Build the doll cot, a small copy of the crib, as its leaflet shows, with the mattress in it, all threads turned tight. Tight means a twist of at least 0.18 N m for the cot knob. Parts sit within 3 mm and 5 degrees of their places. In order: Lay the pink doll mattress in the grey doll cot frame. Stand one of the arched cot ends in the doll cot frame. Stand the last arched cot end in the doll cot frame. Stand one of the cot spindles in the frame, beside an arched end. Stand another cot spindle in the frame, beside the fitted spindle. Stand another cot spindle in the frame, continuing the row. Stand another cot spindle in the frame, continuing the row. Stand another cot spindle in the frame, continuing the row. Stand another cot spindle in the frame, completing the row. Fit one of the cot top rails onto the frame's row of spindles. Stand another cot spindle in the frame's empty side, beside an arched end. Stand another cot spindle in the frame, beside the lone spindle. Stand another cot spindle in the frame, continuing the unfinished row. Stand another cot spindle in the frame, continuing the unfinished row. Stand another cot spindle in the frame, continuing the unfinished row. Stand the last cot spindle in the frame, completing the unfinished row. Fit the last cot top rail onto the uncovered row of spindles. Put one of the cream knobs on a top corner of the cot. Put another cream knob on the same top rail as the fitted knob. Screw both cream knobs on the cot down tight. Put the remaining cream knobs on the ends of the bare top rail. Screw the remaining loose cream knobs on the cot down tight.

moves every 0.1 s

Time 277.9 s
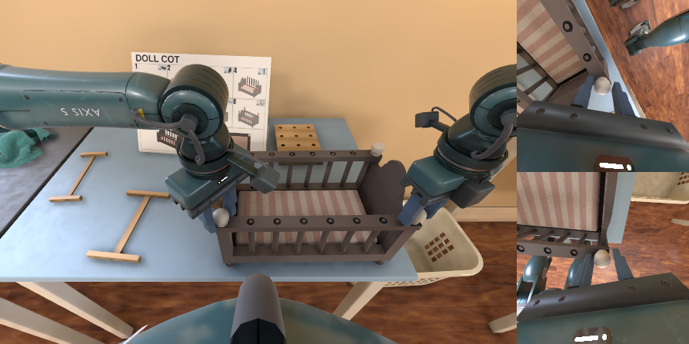C545 R567587309500600500591500541035e628533266 L484587307501600500440500420035e408531305 E500545

R500500500500470500500 L500500500500470500500
R500500500500493500500 L500500500500493500500
R501500500500522500500 L500500500500522501500
R501500500500543500500 L500500500500545501500
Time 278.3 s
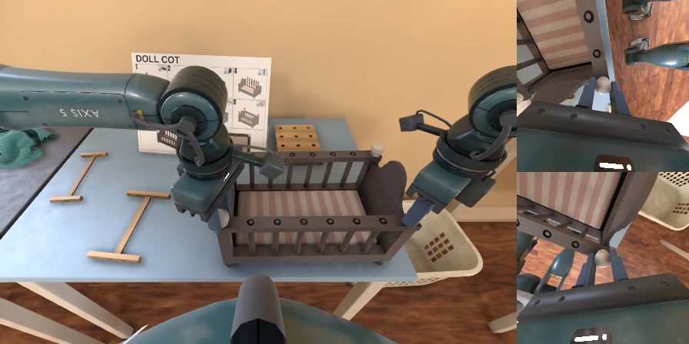C545 R567587309500600500580500560026e628533266 L484587307501600500459501409026e408531305 E500545

R501500500500554500492e500498499 L500500500500555500492
R501500500500556500500 L500500499500556500500
R501500500500556500500 L499500499500557500500
R501500500500556500500 L499500499500557501500
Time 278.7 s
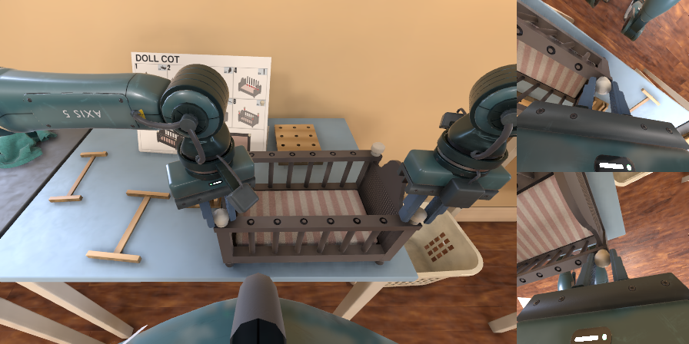C545 R567587309500600500598500479026e628532266 L485587308501600500403501475026e409533305 E500545

R501500500500557499500e500497500 L499500499500557501500
R501500500500557499500 L498500499499557501500e500500500
R501500500500556499500 L498500499499556501500
R501500500500556500500 L498500499500557501500
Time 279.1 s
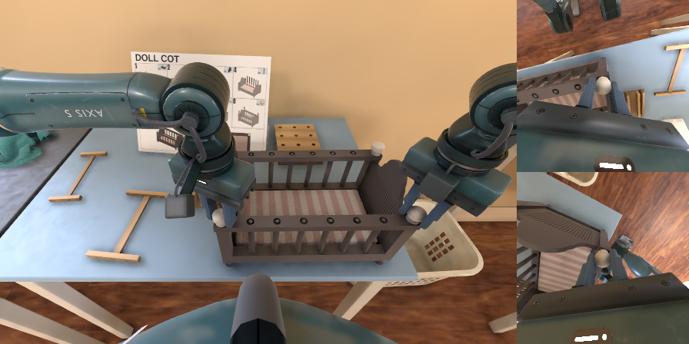C545 R567586309500600500553500415026e628531266 L485587308501600499416501554026e409533305 E500545

R501500500500556499500 L497500499500557501500
R501500500500556499500e500497500 L497500499500557501500
R501500500500556499500 L497500500500557502500
R501500500500556500500 L497500500500557502500
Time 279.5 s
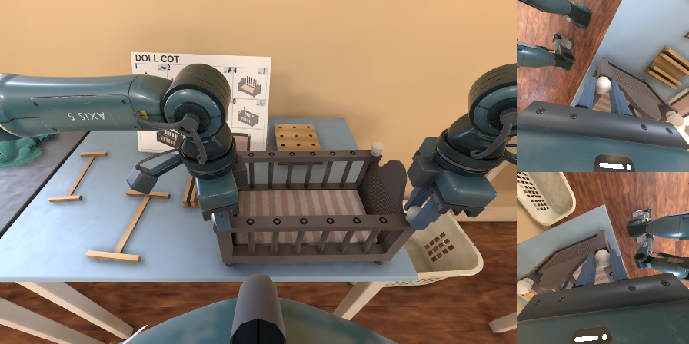C545 R567587309500600500476500403026e628531266 L485587307500600499484501599026e409535306 E500545

R502500500500556500500 L497500500500556501500
R502500500500557499500e500496499 L497500500500556501500
R502500500500556499500 L497501501500556501500
R501500500500556499500 L497501501500557501500e498499499
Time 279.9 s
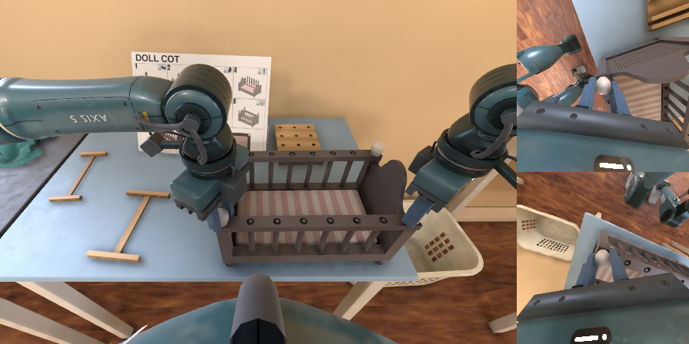C545 R567587309499600500419500441026e628530266 L485587307500600500553500585026e409537306 E500545

R501500500500556499504e500499500 L497501501501557501500
R501500500500557499500 L497501502501557501500
R501500500500556499500 L498501502500556501500
R502501500500556500500 L498501501500556501500
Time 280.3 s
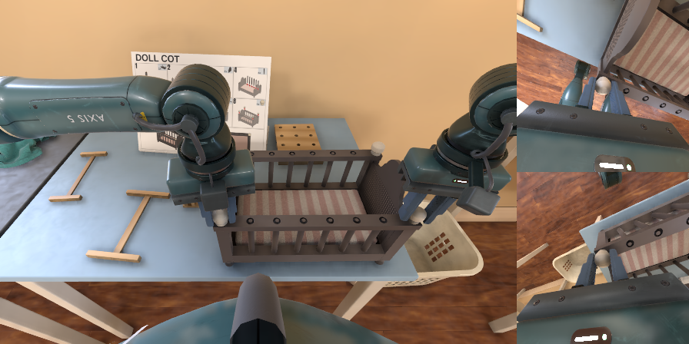C545 R567586309500600500402500518026e628530266 L485587307500600500598500518026e409536306 E500545

R502501500500557500500 L499501501500557501500
R502501500500557500500e500498499 L499501501500557501500
R502501500499557499500 L499501501500557501500
R501501500499553499500 L499501501501553501500
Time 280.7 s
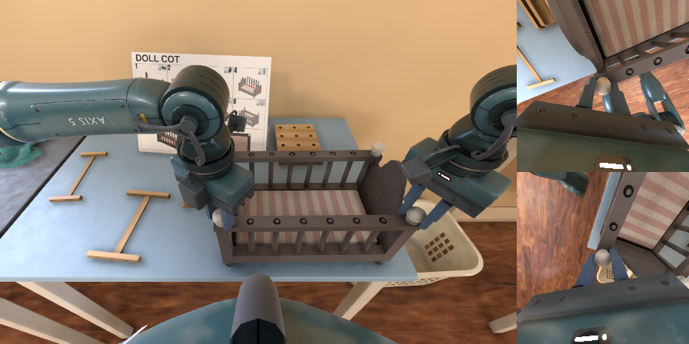C545 R567587309500600500453500588027e628530266 L484587307500600500574500432026e409538305 E500545

R500500499500534500500 L500501501501533500500
R500500500 L500501500500513500504
R501500500500503500500
hold
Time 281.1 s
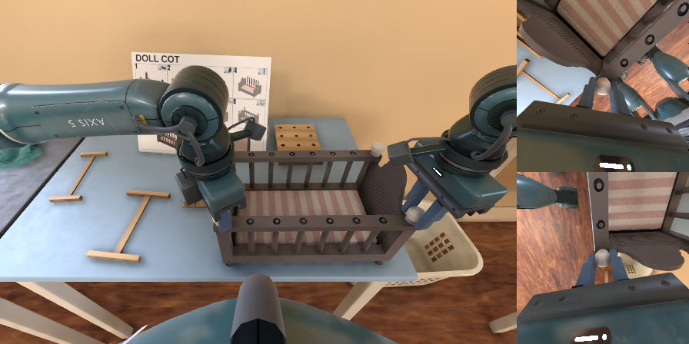C545 R567587309500600500481500598025e628530266 L484587307501600501551500414025e409539305 E500545

hold
hold
R501500500500500500515 L499500500500501501515
hold
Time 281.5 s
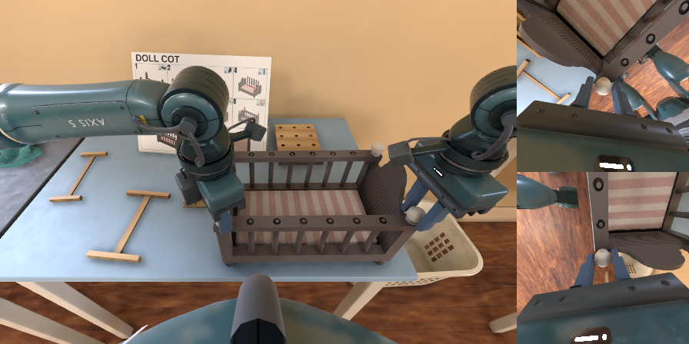C545 R567587309500600500481500598034e628530266 L484587307500600501551501414039e409538305 E500545

R500500500
hold
hold
hold
R500486500 L501485500
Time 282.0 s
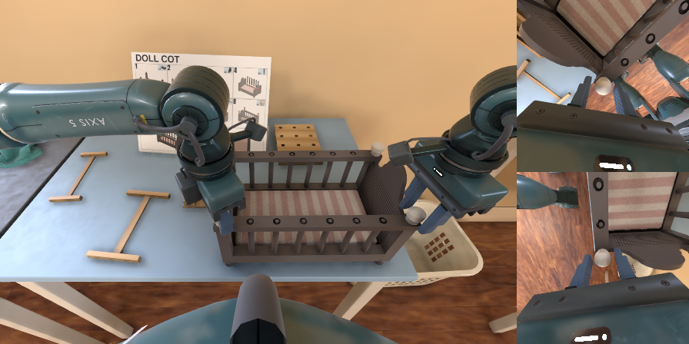C545 R567587309500600500481500598040e628530266 L484587307500600501550501414040e409538305 E500545

R499471501 L499470500
R493461506e493481508 L491463503500498499500
R486460512e488478517 L481466506500495499500
R478457520 L467470511500489500500
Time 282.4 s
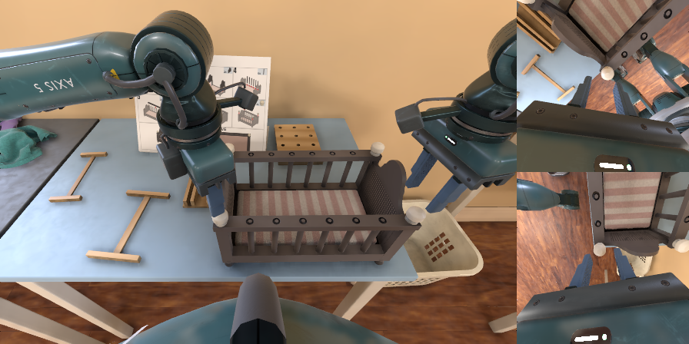C545 R564573311500600501481499598040e625524269 L480574309501600501553500415040e406532303 E500545

R474459523 L457477513500483500500
R477466521 L455481514499481500500
R483475515 L456482514499481500500
R492487508500501500500 L457481514500481501500e473488474
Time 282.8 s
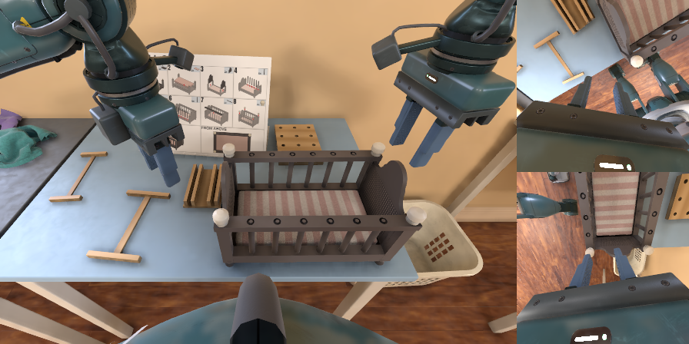C545 R556559319500600500481500598040e617516279 L465566314501600500571500429040e392530294 E500545

R497496503 L456481514500481501500e475484472
L461483512500485500500e480489476
L469487510500490500500
L482493506
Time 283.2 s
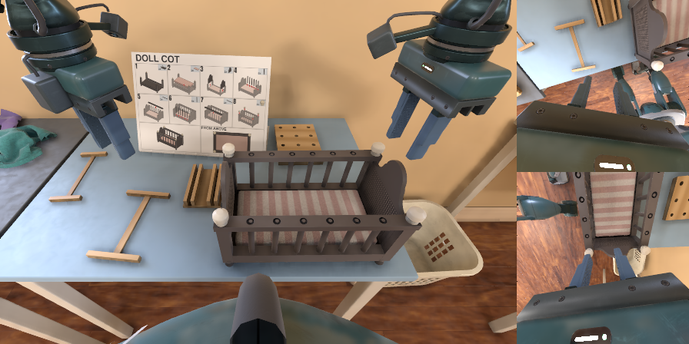C545 R555557320500600500481500598040e616515280 L448558320501600500586500448040e384525284 E500545

hold
hold
hold
hold
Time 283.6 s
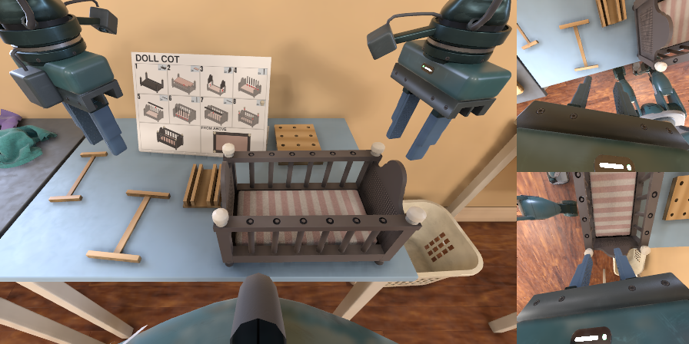C545 R555557320500600500481500598040e616515280 L445557321500600501587500450040e383525283 E500545

hold
hold
hold
hold
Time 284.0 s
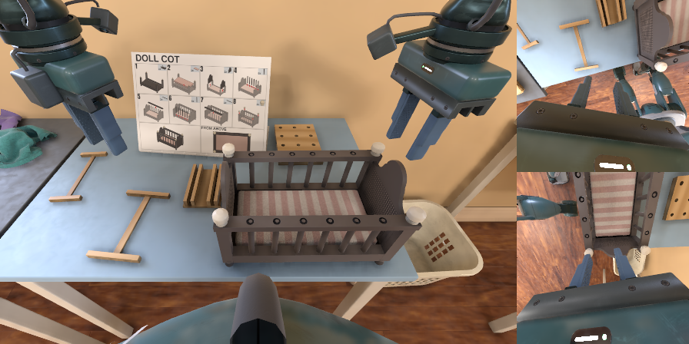C545 R555557320500600500481500598040e616515280 L445557320500600501587500450040e383525283 E500545

hold
hold
hold
hold
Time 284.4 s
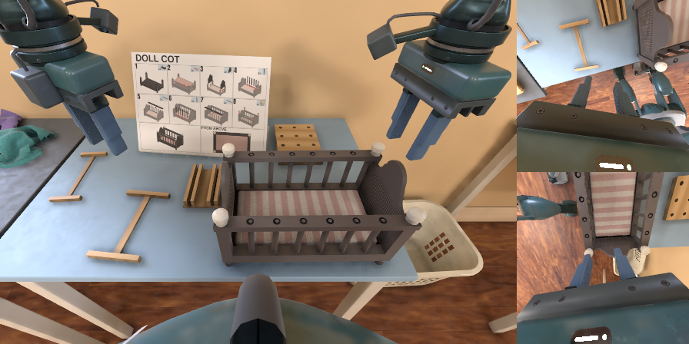C545 R555557320500600500481500598040e616515280 L445557320500600501587500450040e383525283 E500545

done
